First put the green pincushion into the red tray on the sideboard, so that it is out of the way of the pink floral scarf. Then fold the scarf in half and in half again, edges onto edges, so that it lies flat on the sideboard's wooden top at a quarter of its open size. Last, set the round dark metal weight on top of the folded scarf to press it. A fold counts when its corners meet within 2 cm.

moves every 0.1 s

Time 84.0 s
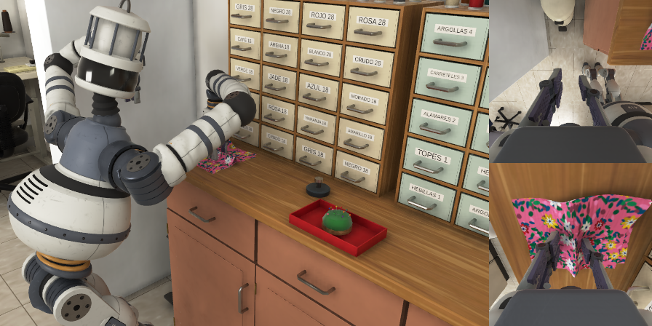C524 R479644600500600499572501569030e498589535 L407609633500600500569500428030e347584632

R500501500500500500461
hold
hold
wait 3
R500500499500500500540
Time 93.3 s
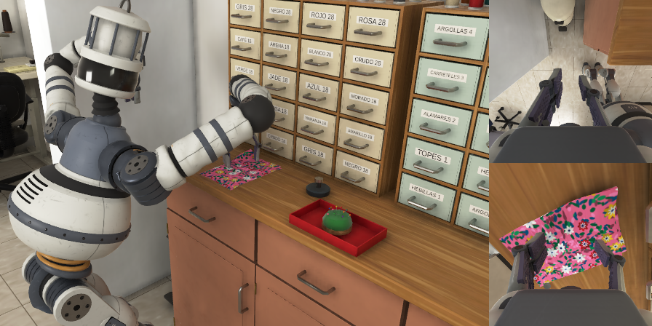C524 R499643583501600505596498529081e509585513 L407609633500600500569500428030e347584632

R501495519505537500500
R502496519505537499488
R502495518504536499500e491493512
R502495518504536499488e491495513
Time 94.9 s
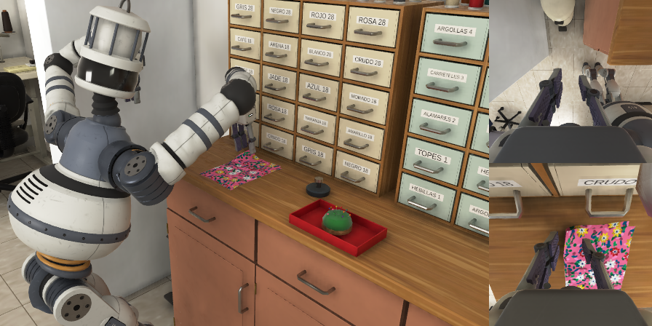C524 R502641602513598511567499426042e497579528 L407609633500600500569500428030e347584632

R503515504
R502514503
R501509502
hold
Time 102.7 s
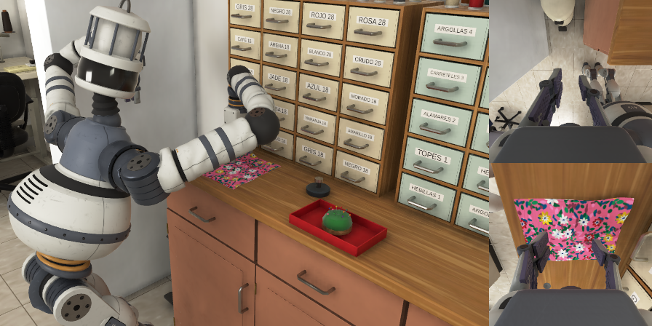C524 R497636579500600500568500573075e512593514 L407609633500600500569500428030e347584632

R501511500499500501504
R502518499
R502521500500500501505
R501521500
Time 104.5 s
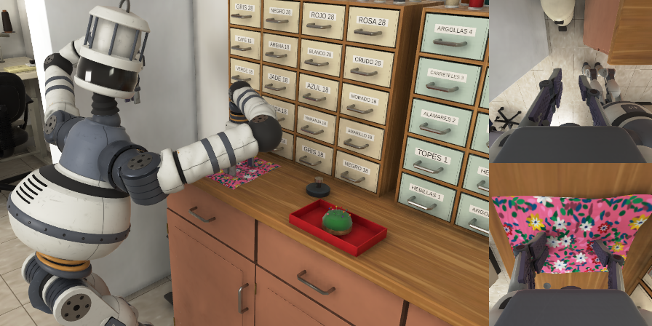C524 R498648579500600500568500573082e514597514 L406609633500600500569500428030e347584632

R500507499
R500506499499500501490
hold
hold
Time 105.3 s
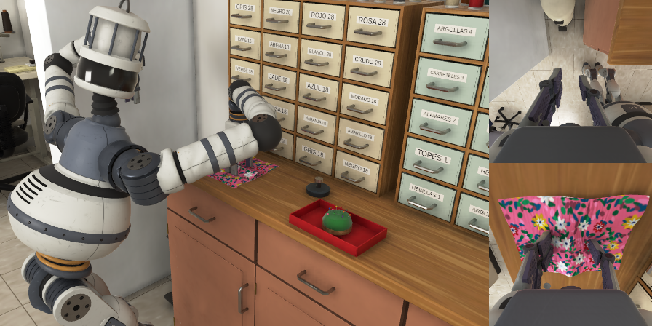C524 R498647579500600500568500573065e513597514 L406609633500600500569500428030e347584632

R501508500
R500507499
R500507499499500501504
hold
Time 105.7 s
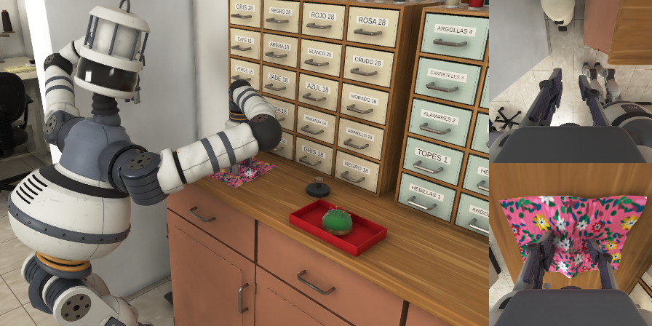C524 R498647579500600500568500573059e513597514 L406609633500600500569500428030e347584632

R501508500499500501510
R501508499499500500492
R500508499499500500490
R500506499499500501490
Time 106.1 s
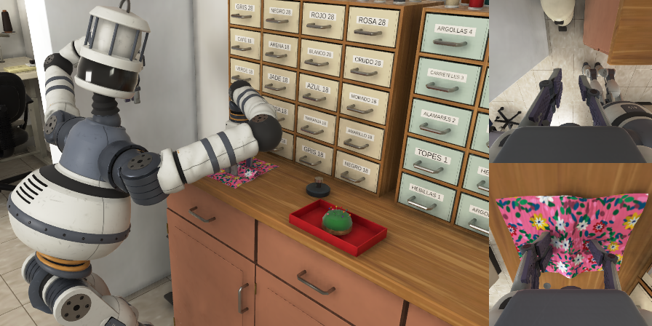C524 R498647579500600500568500573069e513597514 L407609633500600500569500428030e347584632

R500507500499500501490
R500508500499500500490
R500510499499500500500
R500509499499500501495
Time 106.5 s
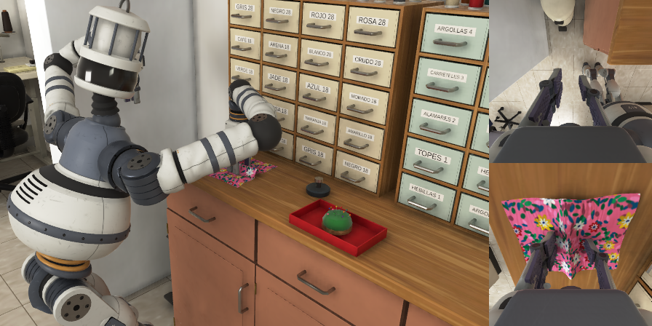C524 R498647579500600500568500573056e513597514 L406609633500600500569500428030e347584632

hold
R501508500
hold
hold
R500508499
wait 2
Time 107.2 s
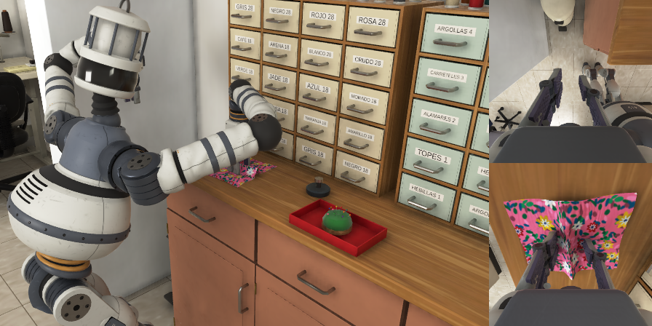C524 R498646579500600500568500573046e513597514 L406609633500600500569500428030e347584632

R500508499499500500492
hold
R501508500499500501490
hold
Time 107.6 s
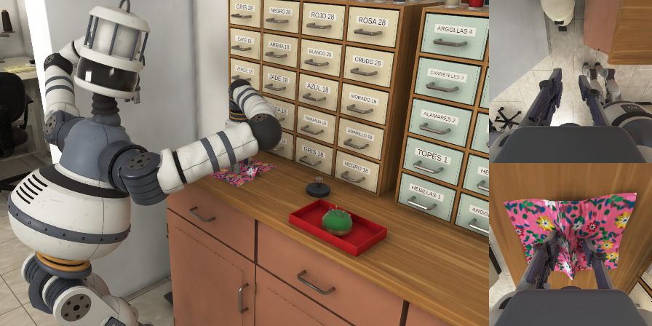C524 R498646579500600500568500573038e513597514 L406609633500600500569500428030e347584632

R500508499499500501490
R500508499499500500496
hold
hold
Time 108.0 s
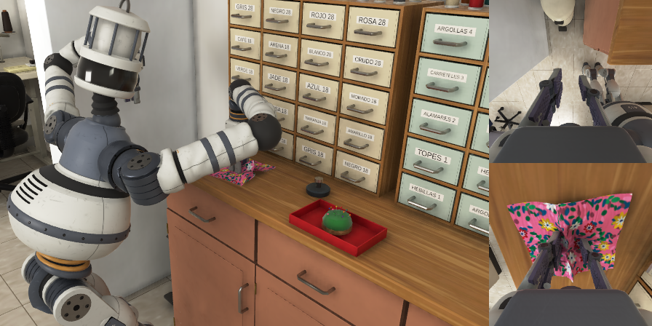C524 R498646579500600500569500573033e513596514 L406609633500600500569500428030e347584632

R500508499499500501492
hold
R501508499499499500494
hold
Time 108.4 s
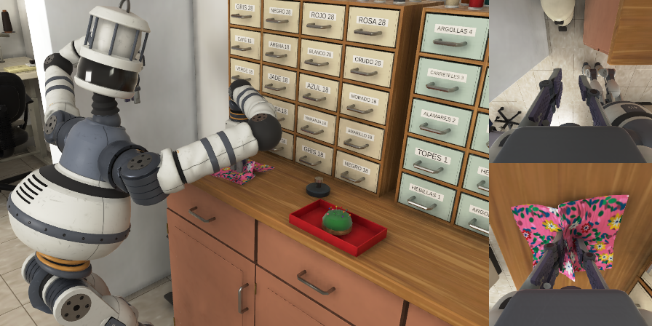C524 R498646579500600500568500573020e513597514 L406609633500600500569500428030e347584632

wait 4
R500506499
R500504499
R500502500
R501500500
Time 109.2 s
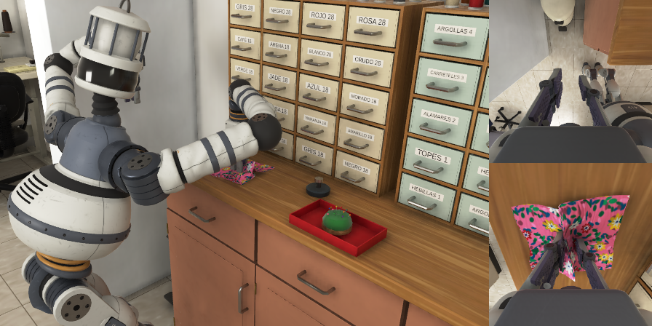C524 R498646579500600499568501573020e513596514 L407609633500600500569500428030e347584632

hold
hold
hold
hold
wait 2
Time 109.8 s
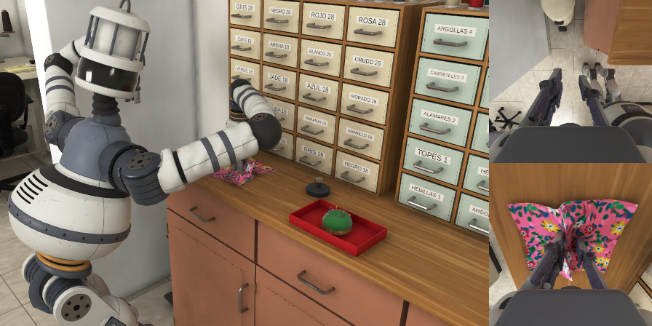C524 R498646579500600499568501573020e513596514 L407609633500600500569500428030e347584632

R500499500
R500497500
R500497500
hold
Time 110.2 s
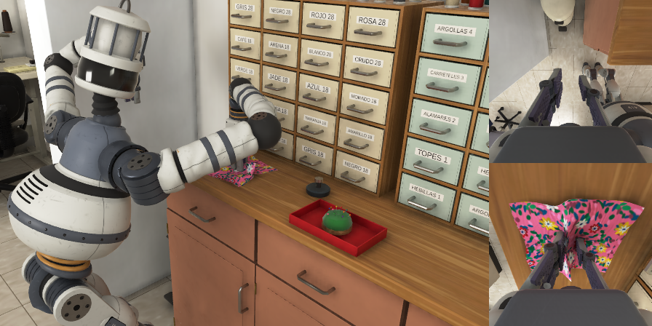C524 R498645579500600499568501573020e513596514 L407609633500600500569500428030e347584632

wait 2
R500500500500500501490
R500501500500500501490
R500501500500501500490
hold
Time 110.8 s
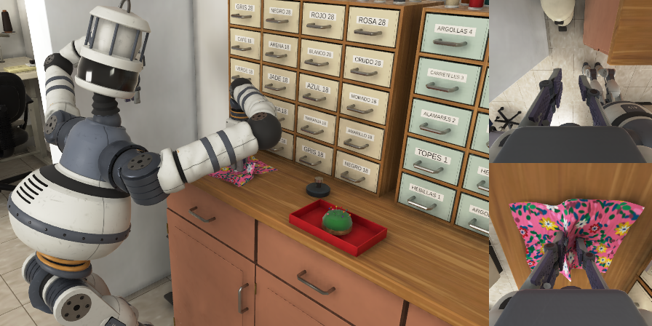C524 R498646579499600499568501573019e513596514 L407609633500600500569500428030e347584632

hold
hold
R500501500500499500495
R500501500500499500495
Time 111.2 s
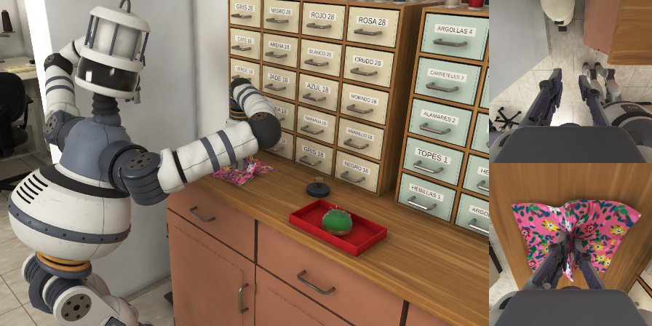C524 R498645579500600499568501573010e513596514 L407609633500600500569500428030e347584632

R500501500500500500495
hold
R500501500
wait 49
R500498500
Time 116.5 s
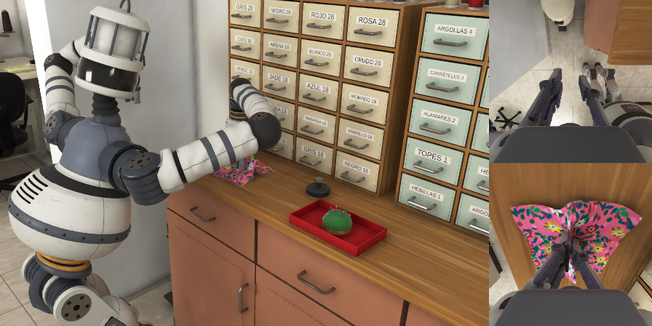C524 R498646579500600499568501573003e513596514 L407609633500600500569500428030e347584632

R500495500
R500492500
R500490500
R500490500
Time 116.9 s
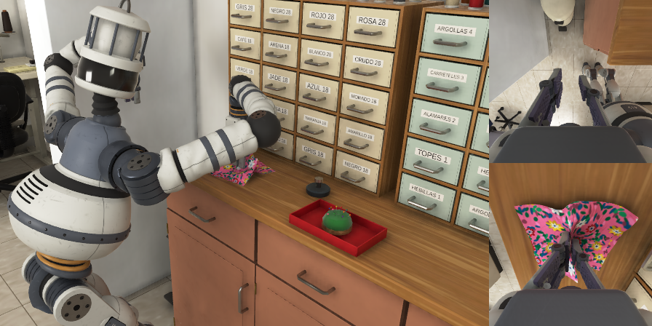C524 R498643579500600499568501573003e513594514 L407609633500600500569500428030e347584632

R500492500
R500495500
hold
hold
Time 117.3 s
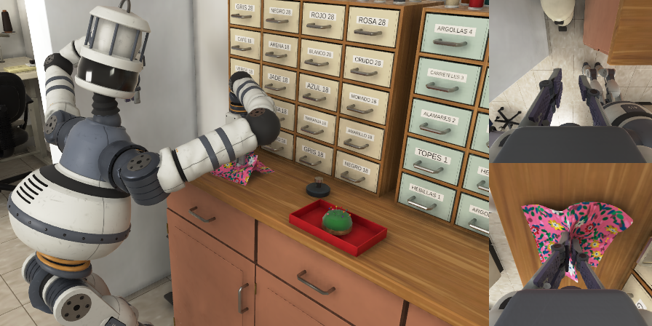C524 R498641579500600499568501573003e512593514 L407609633500600500569500428030e347584632

hold
R499494502
R497487504
R495479506
R494475508
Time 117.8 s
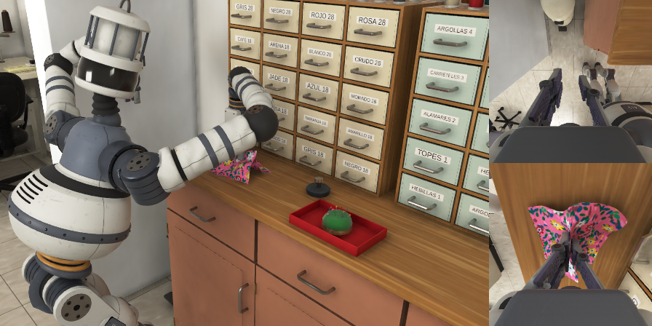C524 R497637580499600499568501573003e511591515 L407609633500600500569500428030e347584632

R493475513500501500500e487483513
R492477517500503500500e485484517
R491480519500504500500e484486519
R492481520501504500500e483485517
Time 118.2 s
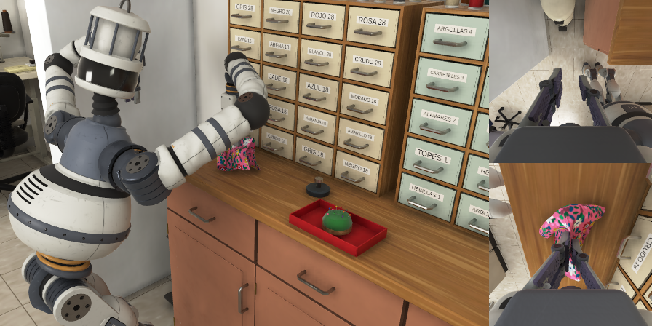C524 R494627586499600499571501571003e505585521 L407609633500600500569500428030e347584632

R493484518501503500500e483485515
R495487515501502499500e485488512
R496493509
hold
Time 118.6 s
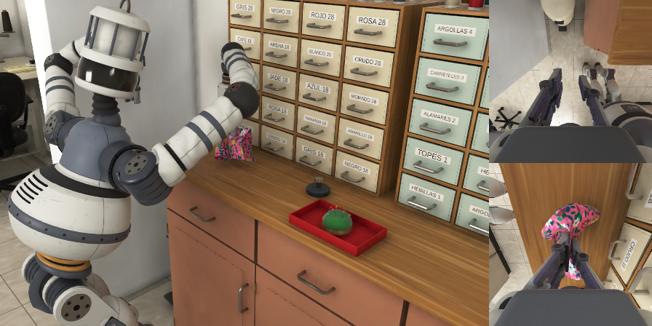C524 R492622592500600499573501569003e499581527 L407609633500600500569500428030e348584632

hold
hold
hold
hold
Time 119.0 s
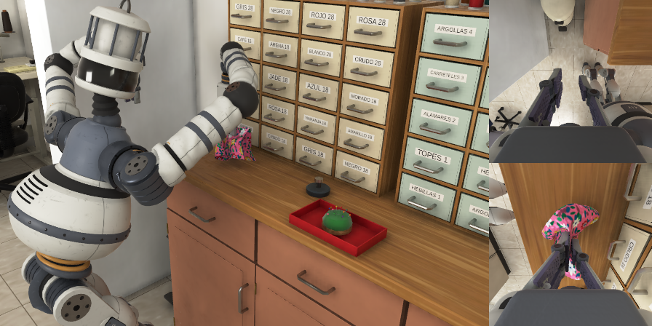C524 R492622592500600500573500569003e499580527 L407609633500600500569500428030e347584632

hold
hold
hold
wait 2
R500499502499509503500
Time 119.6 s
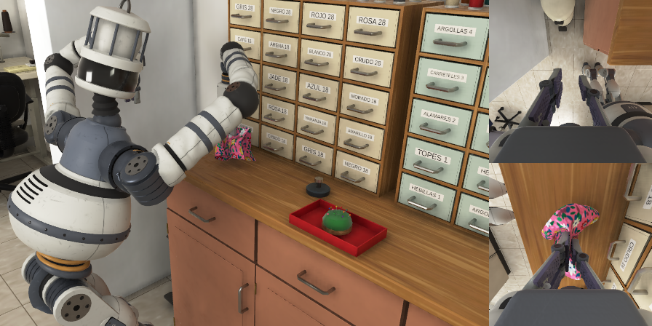C524 R492622592500600500573500568003e499580527 L407609633500600500569500428030e347584632

R499498504498517507500
R499498505497526510500
R498498506496530511500
R498498506496533512500
